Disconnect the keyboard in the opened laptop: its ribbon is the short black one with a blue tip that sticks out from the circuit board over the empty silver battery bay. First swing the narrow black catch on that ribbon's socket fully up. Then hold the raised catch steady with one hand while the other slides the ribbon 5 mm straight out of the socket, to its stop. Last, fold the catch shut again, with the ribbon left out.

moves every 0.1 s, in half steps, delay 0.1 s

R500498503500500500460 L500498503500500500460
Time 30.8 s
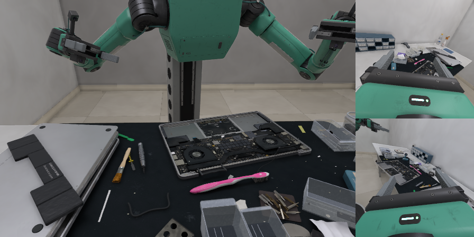C529 R446537410581507442450457425110e391569528 L599524387442508419418496558110e661573503

R508502500503498503460 L487504501501502499460
R524510496505494509460 L468512498502508496460
R541518494510488513460 L444524493503512494460
R557526490512486516460e466478447 L424534490504516493460
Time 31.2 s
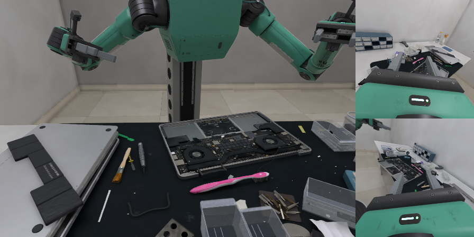C529 R451539409583514446456457421041e386564524 L592528386438511422421497562043e659574500

R565530490514484517477e465480434 L413540487504518490466
R567530492514484517500 L410542487504518490500
R565532490515484519500 L410542490504518490500
R564532491514484520500 L411544491506518492500
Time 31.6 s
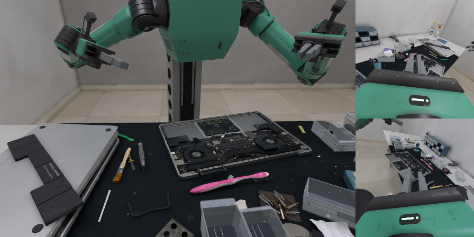C529 R464546407586528457469461413018e380560513 L575536383430517430429500571007e653576492

R564532491514484520500 L413546490506518492500
R565534493515484519500 L414546488504516490500
R562536493514484517500 L415544490504516490500
R561536494512484519500e484408388 L415548493507518490500
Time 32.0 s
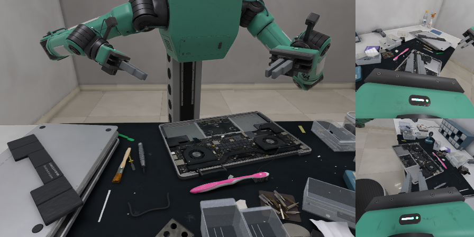C529 R479555404585546474488469406018e370541486 L553547380423526442440502580007e642578480

R560538496514484520500 L417550491507518490500
R560540496515484519500 L418550490504518490500
R558542497514484517500 L418554490504518490500
R555544500512484519500 L421554490504518490500
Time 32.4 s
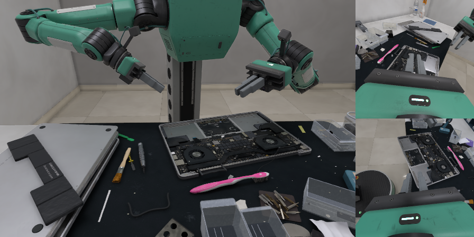C529 R491563403580558488502477403018e370524466 L536558378418533453451502587007e635578473

R551546501512484519500 L424556490504518490500
R548550501512484519500 L427562493506516492500
R541550505515484519500e583424393 L436560494506516492500
R531542506515484519500e581440411 L452554496504518490500
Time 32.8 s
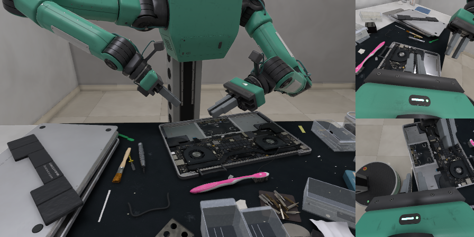C529 R503575403570571506518491402018e388496433 L518573375415542468465501594007e620578463

R521532508511488517500e568460435 L468542498503516492500
R513524510508490511500e549476456 L480532500503510494500
R505514509504494507500 L489518503502506496500
L497506503
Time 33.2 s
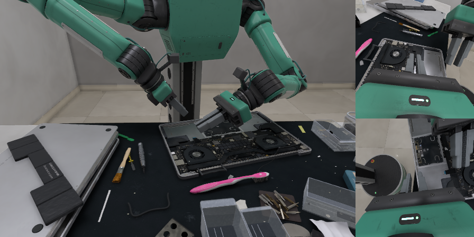C529 R506582404562576517526500403018e399489423 L512581374415547476474500596007e615577460

hold
R501498501500500500500
R501498501
hold
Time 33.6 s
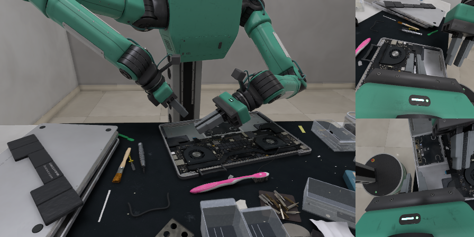C529 R506582404562576517526500403018e399489423 L512581374415547477474500597007e615577460

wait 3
R501496504 L501496504
hold
R501496504
hold
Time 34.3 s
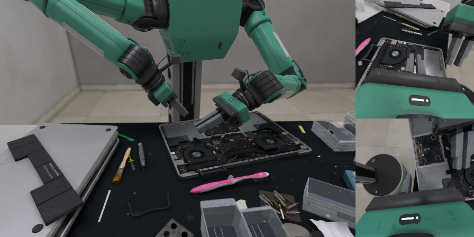C529 R506581404562576517526500403018e399488423 L512581375415547477474500596007e615577460

hold
R501506499 L497504497
R500514494 L493512493
R500520494 L489518491500502500500
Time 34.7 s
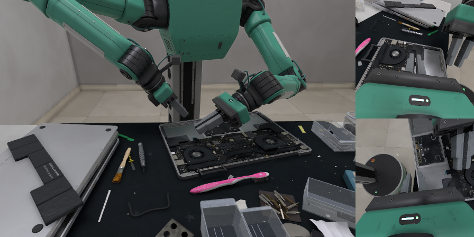C529 R506583403562576517526500403018e399489422 L511582374415547477474500596007e614577459

R501524499e513506485 L489520491
R501520501e520498483 L493516493501502501500
R501512501e514498489 L496512498
R501504501 L499506501
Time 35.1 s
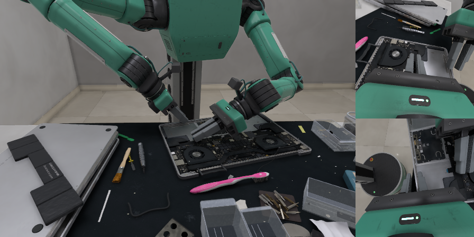C529 R506587403562576517526500403018e402489420 L509586372414546478475499597007e611578459

hold
R500498503500500500482
hold
hold
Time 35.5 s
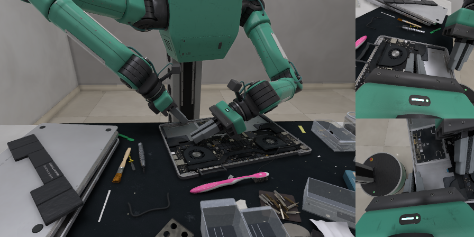C529 R506588403562576517526500403003e402490420 L509587372414547478475499597007e611578459

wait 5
L501502501
L501506501499502499500
L501504499
L503500494
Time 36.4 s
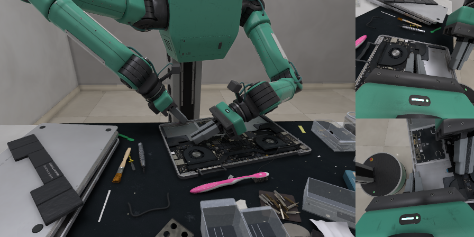C529 R506588403562576517526500403003e402490420 L509588372414547479476500597007e610578459

L504498490
L506498489500498500500
L506496489
R501498507501498501500 L504494490
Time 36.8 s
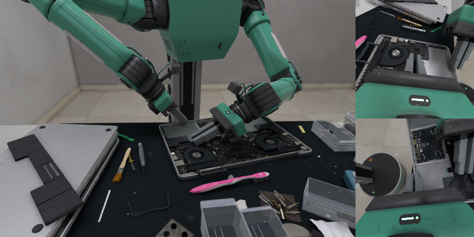C529 R506588402563576516526499403004e402490419 L510587371414547480477500597008e610577458

L506494489
L506492489
R500498511 L506490486
L507490482
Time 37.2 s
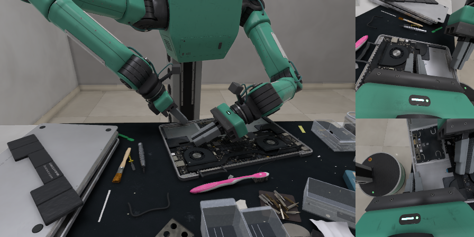C529 R506588401562576516526499403004e402490419 L510587370414547480477499597009e609577457

L506496486
L503494492
L502492496
L501492501
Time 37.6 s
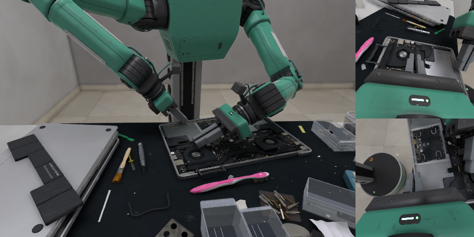C529 R506588402562576517526500403003e402489419 L511586366414547479476500597007e609575456

L501494516
L502496528
L502498531
L501500527
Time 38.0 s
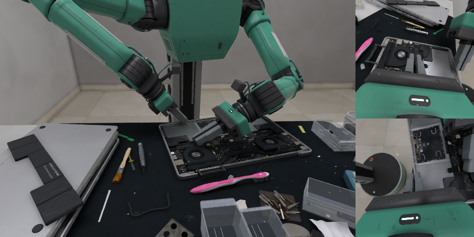C529 R506588402562576517526500403003e402489419 L511585370414547479476500597007e611576458

hold
L498500507
hold
hold
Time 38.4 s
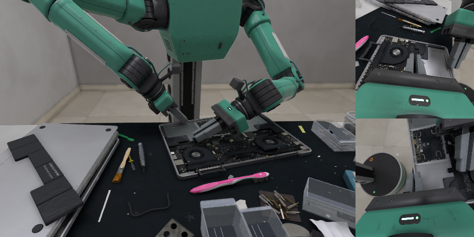C529 R506588402562576517526500403003e402489419 L511586372414547479476500597007e612577459

hold
L500502503
L499508501500502500500
hold
L500502500
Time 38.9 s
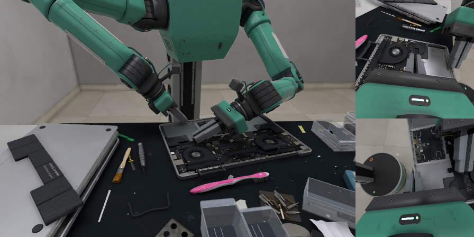C529 R506588402562576517526500403003e402489419 L510587372414547479477500597007e611578459

L501500499
L503498497
L503498494
L502498496500500500497
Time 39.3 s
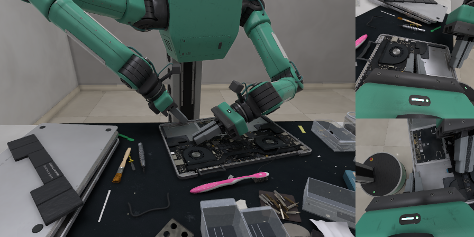C529 R506588402562577517526500403003e402490419 L511587371414547480477500597007e611577458

L501498501504500502500
L500498506510498502500
L501498504511498503500
L501498504508500503500
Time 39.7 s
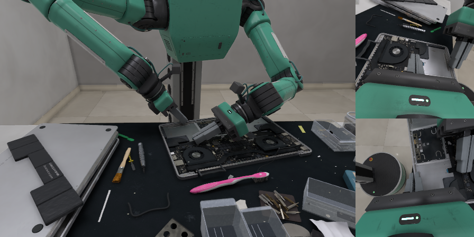C529 R506588402562577517526500403004e402489419 L510587371414547481476495597001e610577458

L501498504
hold
hold
R500498503500500500510
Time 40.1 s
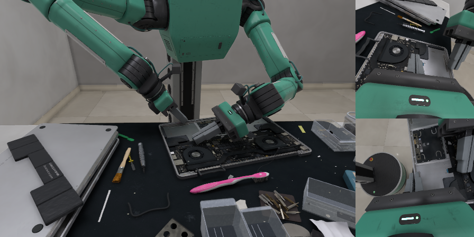C529 R506588402562577517526500403003e402489419 L510587371413547483476492597001e610577458

R500498503500500500508
hold
hold
R501492501
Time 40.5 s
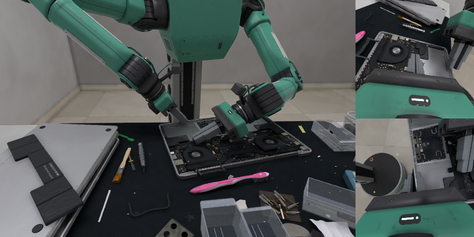C529 R506588403562576517526500403011e402490420 L510587372413547483476492597001e610577458

R501482501
R503478497500504500488
R506480489501512501500
R509486478501522501500
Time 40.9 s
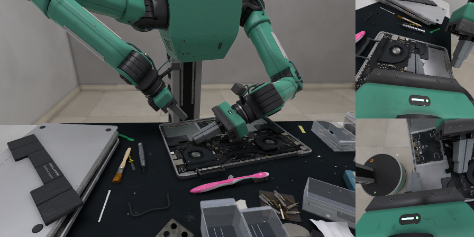C529 R506584401562577515522501402000e402487420 L510587372413547483476492597001e610577458

R516488465501530501500
R518492458501532501500
R519496454500534503500
R519502457500534503500
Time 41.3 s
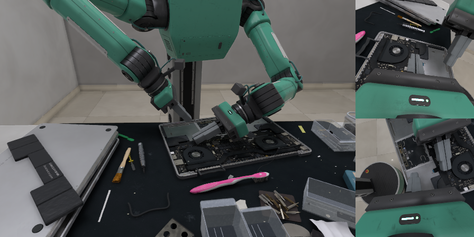C529 R510583392563577501498502400000e410479417 L510587372413547483476492597001e610577458

R521504458501534501500
R516508462501534501500
R512510466501534501500
R509508475500530503500
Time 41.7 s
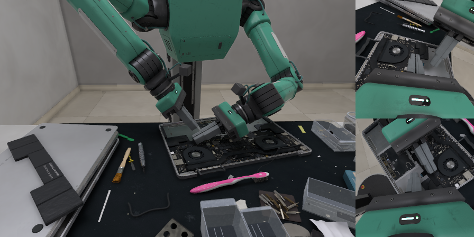C529 R513585383561578486473504404000e424471413 L510587372413547483476492597001e610577458

R505508485499524501500
R503504492500514500500
R500500497500506500500
hold
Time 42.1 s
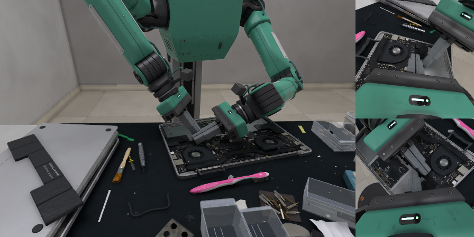C529 R514587380558579479462504408000e431468411 L510587372413547483476492597001e610577458

hold
hold
hold
R501504501499502501500
R501510499
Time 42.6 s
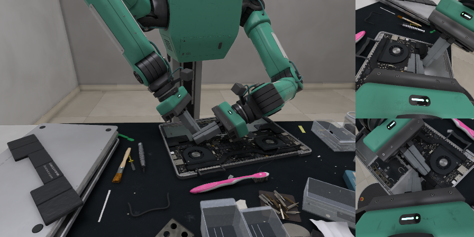C529 R514587380558579479461504408000e432467411 L510587372413547483476492597001e610577458

R503510500500502500500
R500506503
R500502506
R498502510
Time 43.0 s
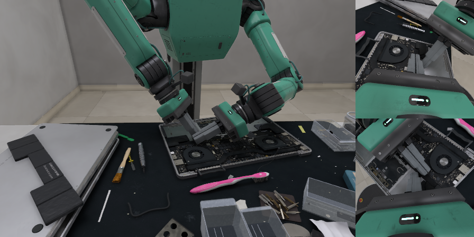C529 R514588380558579478460503408000e433468410 L510587372413547483476492597001e610577458

R497502511
R497502511
R498498510
R498494513
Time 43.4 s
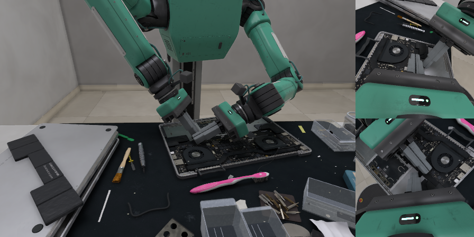C529 R514588382558578477460503409000e433468410 L510587372413547483477492597001e610577458

R498492518
R498492521
R500498520
R500504514
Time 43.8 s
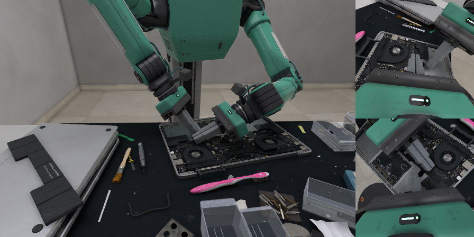C529 R513587385558579478460503409000e433466411 L510587372413547483477492597001e610577458

hold
hold
hold
R503502503 L501498501501500499508
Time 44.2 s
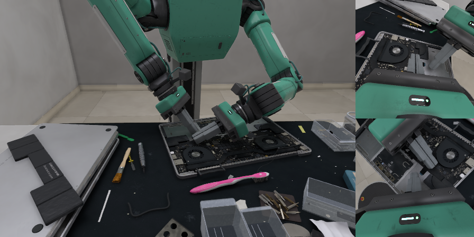C529 R513588386558579478460504408000e434466411 L510587372413547483477492597001e610577458

R503508503 L501498501500500497500
R500508503 L501498504496500490500
R500510503 L500498508495502480500e505482487
L498498513495502472500
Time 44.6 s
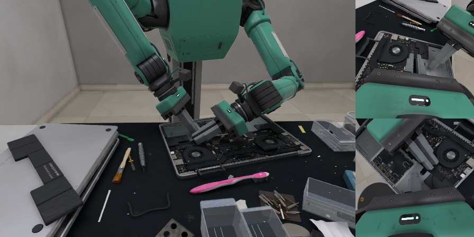C529 R513589386558578477460503408000e434466410 L511587372416551482476494597008e611576457

L498498513498502469500
L500500511502502470500
L501500510505500473492
L501498504505500485500
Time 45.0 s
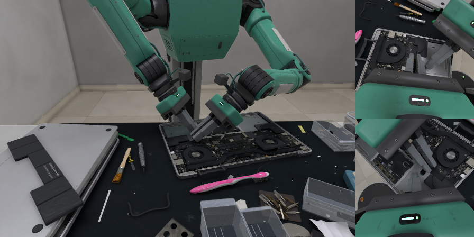C529 R513589386558578477460503408000e434467410 L511587374431570483476501597000e612566450

L500494497
L502494493
L502498493500500500500
L502502496
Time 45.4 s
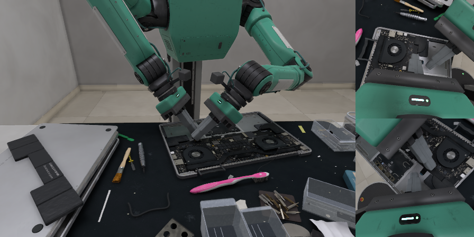C529 R513589386558578477460503408000e434467410 L511587373433572484476500597000e611565449

L500508500
L501520501
L501530501
L501534501
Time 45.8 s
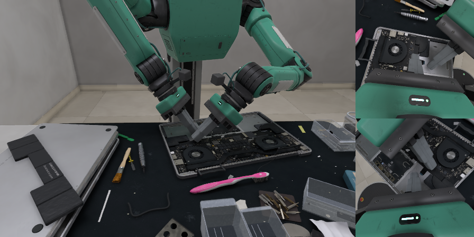C529 R513589386558578477460503409000e434467410 L511587373432571483476501597000e611565450

hold
hold
R500502503 L503514503
R498490504 L503494503
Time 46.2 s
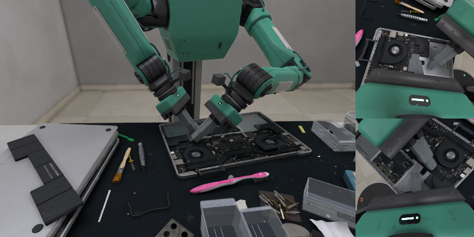C529 R513589386558578477460503409000e434467410 L511587373431571483476501597000e611566450

R493464510501504501500 L507470504503500494500
R485436522497508500540 L517444509502500496540
R471434547494512500540e481440549 L538434516499500496540
R458450563493514498540e461458549 L552442519499500496540
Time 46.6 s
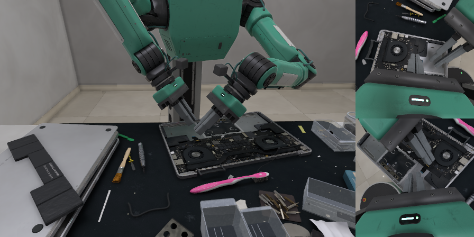C529 R509578391556578473455502411031e432456418 L515578374434573484476500597023e615561448

R459472556496512498528e457482536 L548460515502500496537
R471488539497508500500e467496521 L535478511
R485496519 L520492506
R497498508
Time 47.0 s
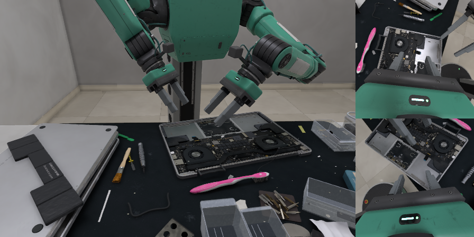C529 R502575400555577467449500414059e424453425 L523573376435574484476500597060e622558449

L503498503
hold
hold
hold
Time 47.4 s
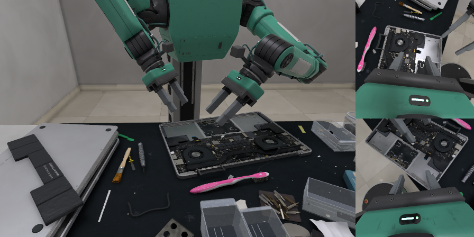C529 R502575400555577467449500414059e424453425 L523573376435574484476500597060e622558449

hold
hold
hold
hold
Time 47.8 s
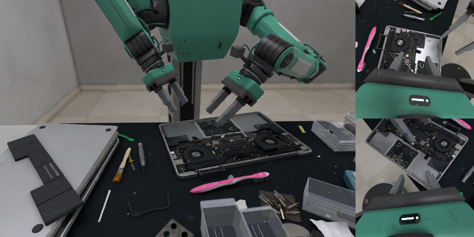C529 R502575400555577468449500414059e424453425 L523573376435574484476500597060e622558449

hold
hold
hold
hold
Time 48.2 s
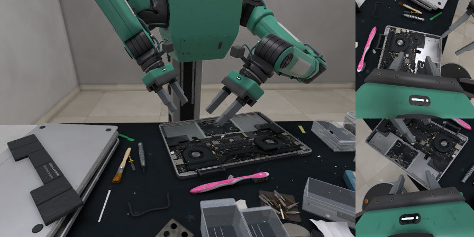C529 R502575400555577468449500414059e424453425 L523573376435574484476500597060e622558449

done
